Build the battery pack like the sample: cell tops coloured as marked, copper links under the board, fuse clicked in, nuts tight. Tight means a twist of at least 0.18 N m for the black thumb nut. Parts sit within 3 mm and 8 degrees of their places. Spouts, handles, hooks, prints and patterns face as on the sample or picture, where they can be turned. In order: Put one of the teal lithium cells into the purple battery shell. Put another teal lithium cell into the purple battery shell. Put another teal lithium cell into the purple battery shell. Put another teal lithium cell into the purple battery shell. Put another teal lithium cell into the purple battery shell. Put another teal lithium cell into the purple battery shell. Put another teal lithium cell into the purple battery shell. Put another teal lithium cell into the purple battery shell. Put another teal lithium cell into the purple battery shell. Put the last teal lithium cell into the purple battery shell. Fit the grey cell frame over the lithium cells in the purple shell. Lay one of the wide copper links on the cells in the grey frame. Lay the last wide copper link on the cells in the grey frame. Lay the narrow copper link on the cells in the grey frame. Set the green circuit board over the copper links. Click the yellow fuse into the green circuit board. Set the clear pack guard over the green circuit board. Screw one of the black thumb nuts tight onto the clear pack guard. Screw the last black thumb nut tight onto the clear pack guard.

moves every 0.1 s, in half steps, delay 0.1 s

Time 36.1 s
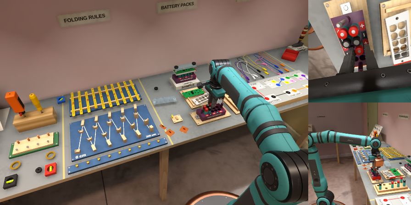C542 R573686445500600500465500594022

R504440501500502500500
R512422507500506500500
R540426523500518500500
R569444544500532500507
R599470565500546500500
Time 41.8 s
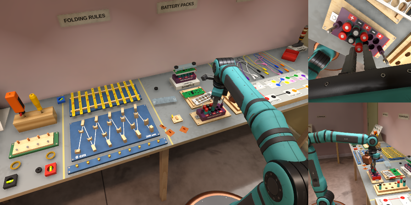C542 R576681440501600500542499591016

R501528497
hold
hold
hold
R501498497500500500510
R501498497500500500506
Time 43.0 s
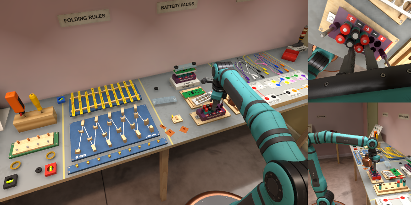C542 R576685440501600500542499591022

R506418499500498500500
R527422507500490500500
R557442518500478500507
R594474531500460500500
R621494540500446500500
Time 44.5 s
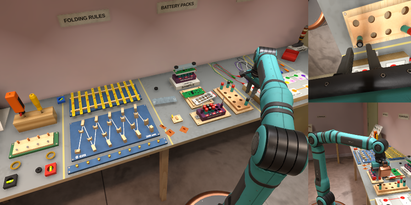C542 R627678457500600500465500594029

hold
hold
hold
R499514497
R499530497
R499538497
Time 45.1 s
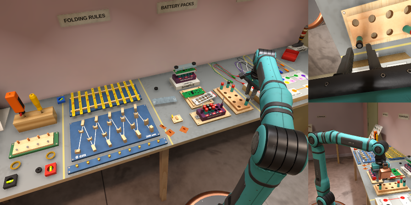C542 R627680458500600500465500594029

R499530497
R499516497
R500506496500500500480
hold
hold
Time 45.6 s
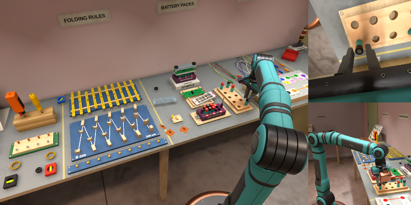C542 R627687458500600500465500594017

hold
R499496497
R499484497
R499464497
R497436497
R489414494
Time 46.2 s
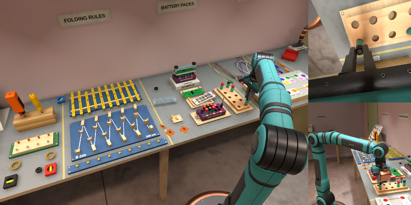C542 R626684458500600500465500594016

R457408488
R422414480
R388426473
R373434470
R364440469
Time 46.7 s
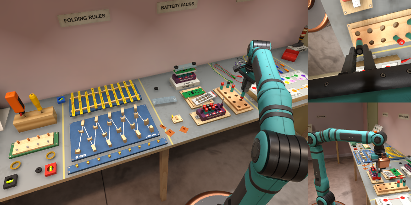C542 R613667455501600500465500594016

R363444468
R363450468
R369464468
R395492473
R424522480
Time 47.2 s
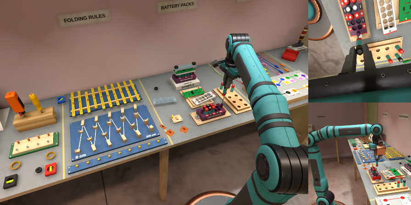C542 R585657449501600500465500594016

R459552489
R482570496
R497578497
R501576498
R501566496
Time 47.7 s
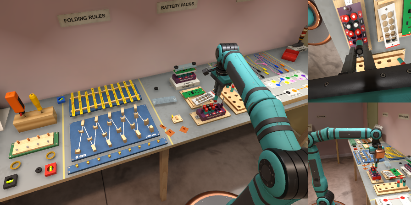C542 R578669447500600500465500594016

R501552498
R501532498
hold
hold
hold
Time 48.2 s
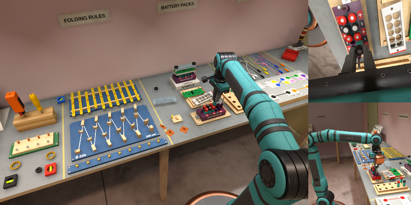C542 R578678447500600500465500594016

R500500496502500501500
R500506496
R501516496
R501526496
R501534498
R501538498
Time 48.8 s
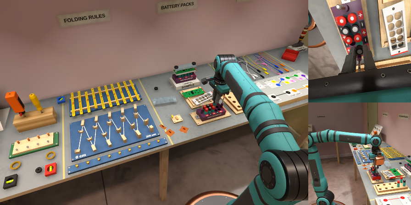C542 R578681447500600501465499594016

R501528498
hold
R501500498503500499500
hold
hold
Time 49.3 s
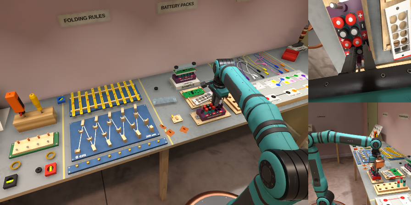C542 R578686447500600501465499594016

R499498497500500500510
R499498497500500500506
hold
hold
R501496496
R501482498
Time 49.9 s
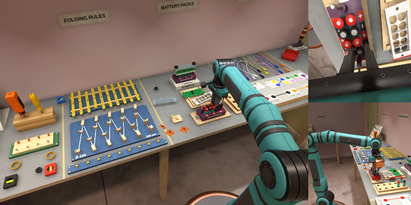C542 R578686447500600501465499594022

R501462498
R502432501
R506414507500502500500
R525424531500512500500
R545450562500524500507
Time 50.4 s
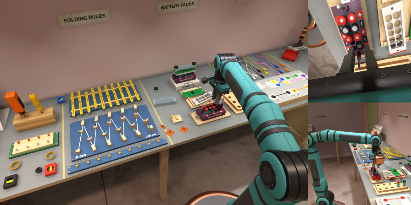C542 R578677447500600501465499594022

R567480598500542500500
R580498619497554501500
R589506629500562500500
R592510632500564500500
R593508632500564500500
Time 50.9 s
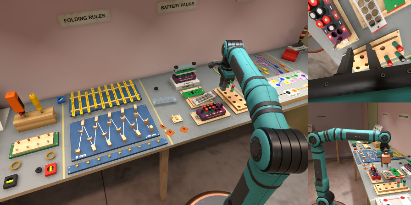C542 R591671467500600500493500600029

R590510629500564500500
R583516619500556500500
R572524603500544500500
R549532569502528499500
R527538537
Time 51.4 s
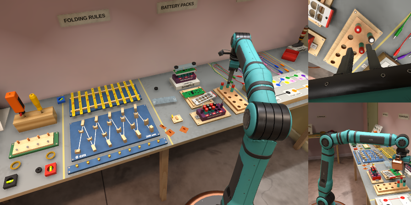C542 R609674493500600500536500593029

R508528509
hold
hold
hold
hold
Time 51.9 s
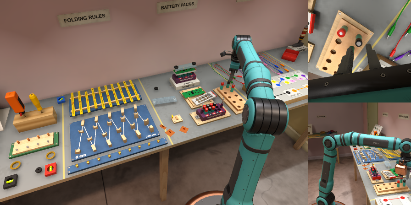C542 R613680498500600501542499591029

R498514496
R498530496498500501500
R498538496
R499532498
R501518497
R501506497500500500480
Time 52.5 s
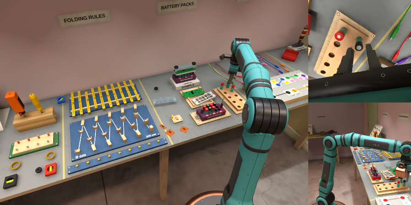C542 R613685498500600500542500591029

hold
hold
hold
hold
hold
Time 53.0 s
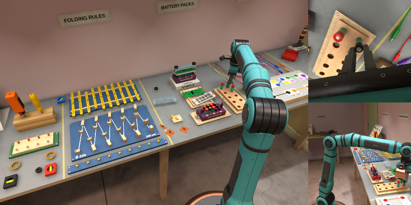C542 R613687498500600499542501591016

hold
R498482496
R498462496
R496434491
R490416478
R471416445
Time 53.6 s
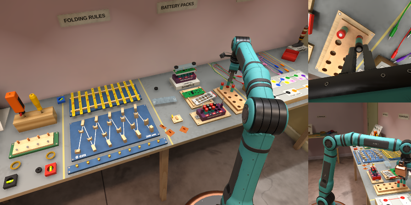C542 R612680498500600499542501591016

R452426410
R435440382
R429448368
R428452366500500500500
R427454364
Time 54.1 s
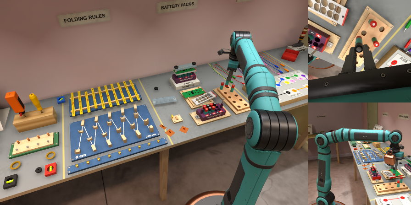C542 R601667478500600500542500591016

R428454366
R430456371
R441464391
R452476410
R460492426
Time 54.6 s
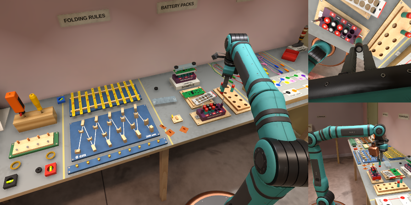C542 R587658452500600500542500591016

R465510433
R475536450
R486560469
R495578489
R498580496
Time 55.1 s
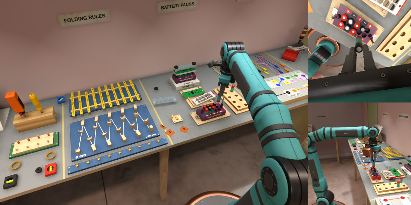C542 R581665441500600500542500591016

R501570497
R501556497
R501534497
hold
hold
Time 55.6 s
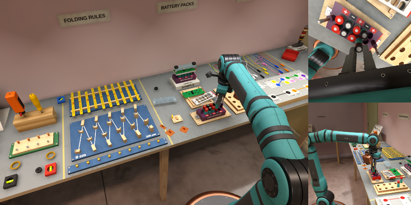C542 R581678441500600500542500591016

hold
R502502499502500499500
R502508499
R502518499504500498500
R501526497
R501534497
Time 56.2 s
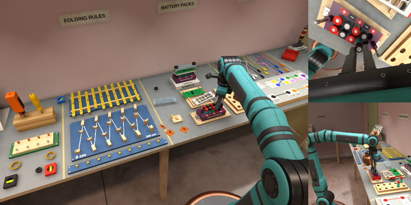C542 R581680441501600501542499591016

R499536498
R499526498
R499512498
hold
R501498497
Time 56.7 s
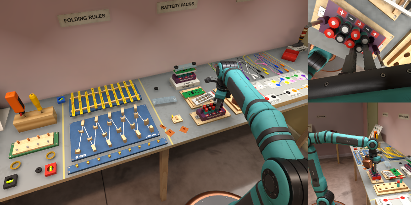C542 R581686441501600501542498591016

hold
R501498497500500500510
R501498497500500500506
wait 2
R501496497
R501482497
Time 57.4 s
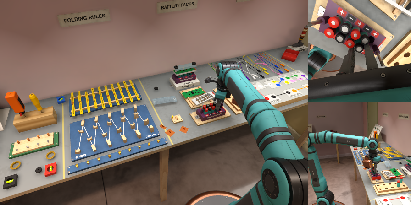C542 R581686441501600501542499591022

R501462497
R499430498
R502408504500498500500
R509414524500490500500
R520438553500480500507
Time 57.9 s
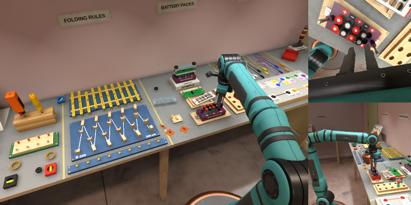C542 R581674442501600501541499591022

R534474592498464501500
R545496622498448501500
R553510641498438501500
R554514647500432500500
R555514647500432500500
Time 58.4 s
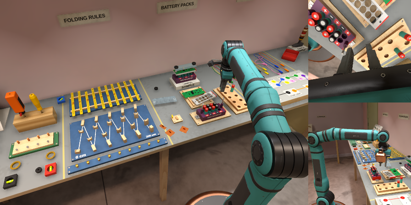C542 R589670464500600500511500599029

R554516645500434500500
R550522632500442500500
R541530611502454500500
R526538572502472499500
R514538536502486499500
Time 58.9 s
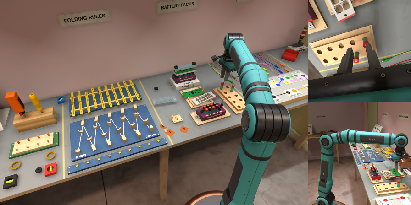C542 R599675492500600499468501595029

R503528510
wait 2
R501498498
hold
R501500498
R500514496
